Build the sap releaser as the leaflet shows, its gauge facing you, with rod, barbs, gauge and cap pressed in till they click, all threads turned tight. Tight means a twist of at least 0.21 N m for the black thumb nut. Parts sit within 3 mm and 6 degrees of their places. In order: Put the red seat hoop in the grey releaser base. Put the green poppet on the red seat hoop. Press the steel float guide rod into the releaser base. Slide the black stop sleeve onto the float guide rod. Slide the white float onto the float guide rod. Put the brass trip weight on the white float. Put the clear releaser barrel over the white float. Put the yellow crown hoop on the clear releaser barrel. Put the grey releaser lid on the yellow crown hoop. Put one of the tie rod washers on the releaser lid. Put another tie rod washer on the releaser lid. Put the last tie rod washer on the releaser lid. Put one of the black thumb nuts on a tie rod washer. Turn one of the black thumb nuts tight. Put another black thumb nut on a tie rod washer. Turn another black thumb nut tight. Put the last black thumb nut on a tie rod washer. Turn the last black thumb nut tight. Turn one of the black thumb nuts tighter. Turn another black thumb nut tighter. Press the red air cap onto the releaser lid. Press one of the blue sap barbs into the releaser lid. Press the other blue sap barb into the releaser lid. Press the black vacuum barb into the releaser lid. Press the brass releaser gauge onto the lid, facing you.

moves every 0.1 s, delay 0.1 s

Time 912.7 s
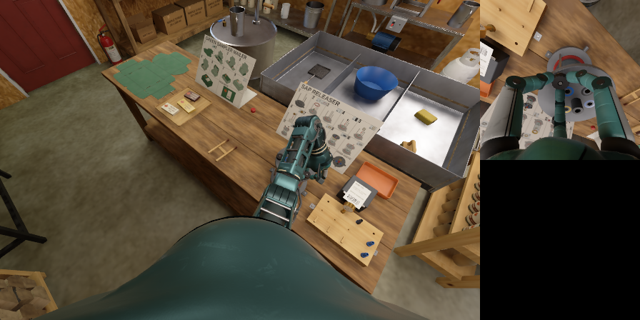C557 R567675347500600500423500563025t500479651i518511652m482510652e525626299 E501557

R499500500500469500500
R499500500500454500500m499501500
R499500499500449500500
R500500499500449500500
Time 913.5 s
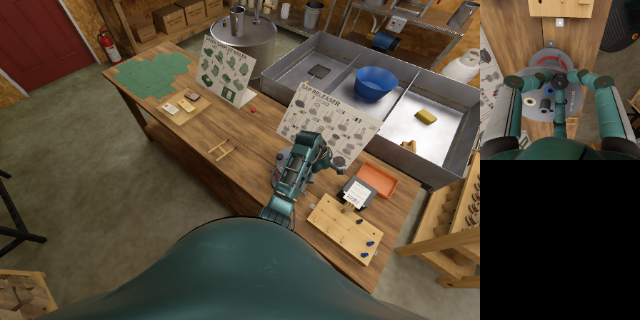C557 R567675347499600499409499458029t500477651i519511651m481511652e521636285 E501557

R501500500501481500500t500503499i497498498m504498498
R501500499500506500500t500510496i490494494m511494493
R500500499500531500500t500515494i483490490m518490489
R500500500500546500500t500513494i483490490m518489489
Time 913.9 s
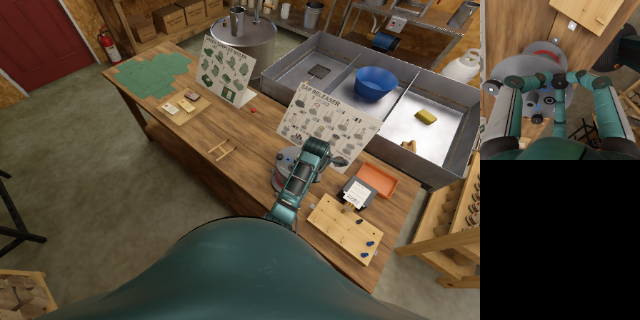C557 R567675347500600500425500433024t500478651i517510651m483510652e521638282 E501557

R500499500500551500500t500510495i486492492m516491491
R500499500500551499500t500512495i484491491m518490490
R500499500500551499500
R500499500500551500500t500506497i492495496m510495495
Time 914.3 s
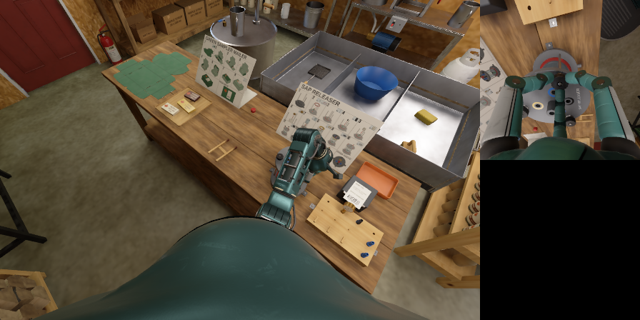C557 R567675347499600500400499499022t500480651i516509650m483510651e521634289 E501557

R500499500500551500500t500500499i500500501m501500500
R500498500499539500500t500499500i501500500m499500500
R501499500499519500500t500499500i501501500m499501500
R501500500500493500500t500499500
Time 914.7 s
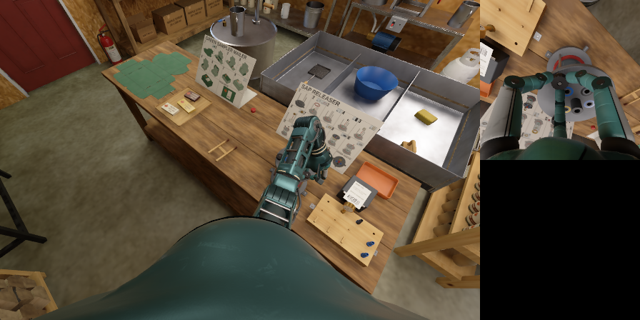C557 R567675346500600500423500563025t500478651i518510652m482510652e525626299 E501557

R500500500500469500500
R499500500500454500500t500501500i499500499
R499500500500449500500t500501500
R500501499500449500500
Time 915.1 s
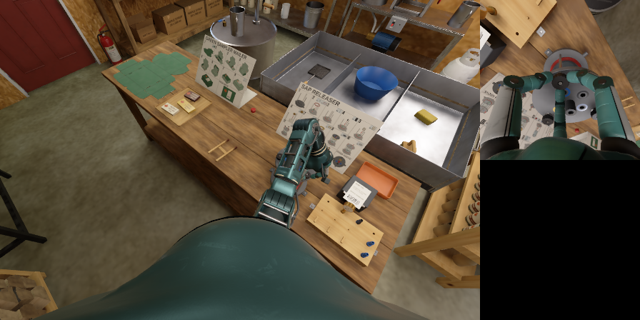C557 R567675347500600500406500533027t500478651i519511651m481511652e523630294 E501557

R501501499500449500500
R500500500500449500500t500497501i502501501
R500500500500450500500t500503499i495497498m507496497
R500500499501461500500t500510496i487493494m515491492
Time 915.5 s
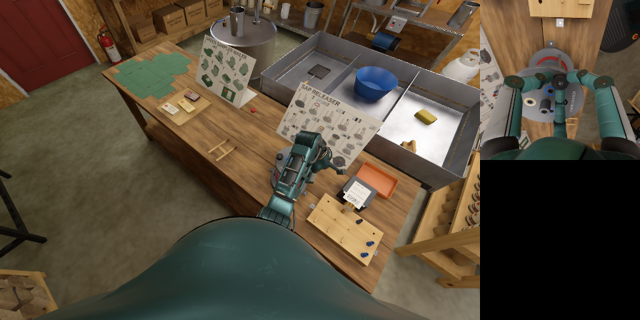C557 R567675347500600499409499458028t500478651i519511651m481511652e521636285 E501557

R501500499501481500500t500514494i482490491m519489490
R501500500500506501500
R501500500500531501500
R501500500500546500500i485491492
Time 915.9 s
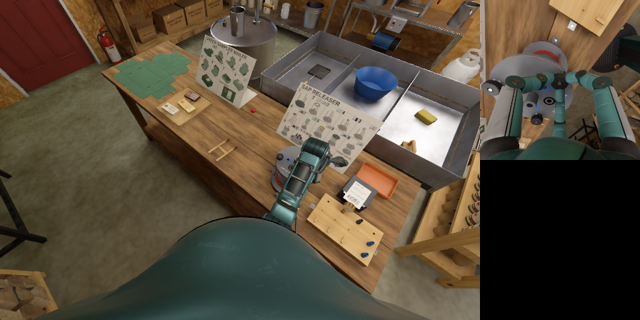C557 R567675347500600500425500433022t500480650i517510650m484509651e521638282 E501557

R501499500500551499500
R501499500500551499500
R501499500500551500500
R501499500500551500500t500506498i492495497m509495496
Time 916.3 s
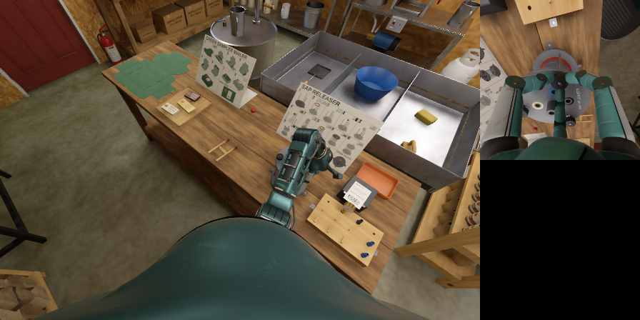C557 R567675347500600500400500499022t500480650i517510650m484509651e521634289 E501557

R501499500499550500500t500501500i499500500m501500500
R501499499499539500500t500499500i501500500m499500500
R501500499499520500500t500498499i501500499m499501499
R500500499500494500500i500500499m500500499
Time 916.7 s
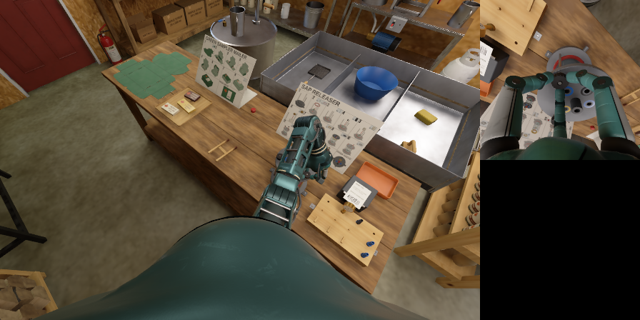C557 R567675347500600500422500563025t500479651i519511651m482510652e525626299 E501557

R499500500500469501500t500499500
R499500499500454501500t500501501
R500500499500450500500t500501500
R500500499500449500500t500501500
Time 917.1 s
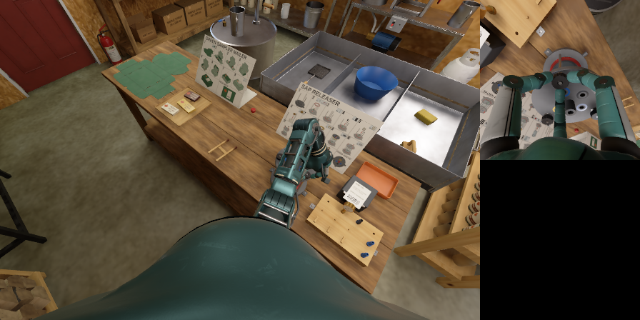C557 R567675347499600500405499532027t500478651i519511651m482511651e523630294 E501557

R499501500500449500500
R500501499500449500500t500501502i499500502m498501501
R500500499501449501500i503502502
R500500500501461500500t500499500i499500500m502499499
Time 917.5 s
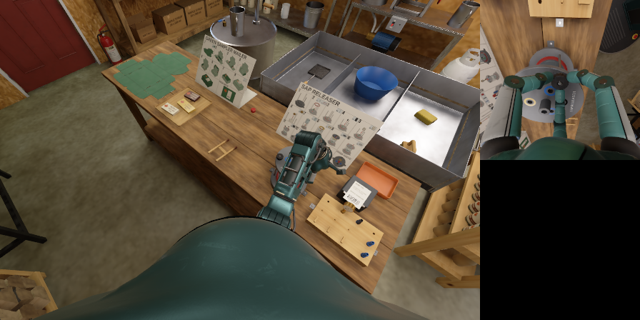C557 R567675347500600499409499458027t500478651i519511651m481511651e521636285 E501557

R500500500501481500500t500506496i491495495m511494495
R500500500500506500500t500514493i481489490m520488490
R500500500500531500500t500512495i485491493m517490492
R500499500500546500500t500509497i490494496m513492494
